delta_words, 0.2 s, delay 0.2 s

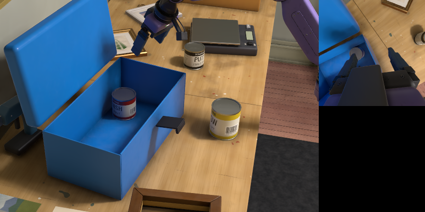R -16 751 1399, -35 89 29, 64 0 77, 94. Camera 1864, 1 57 82, 100 -2 0

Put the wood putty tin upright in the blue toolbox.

R right 70 down 13 away 77 tipaway 1 cw 3 tipleft 1 open 1
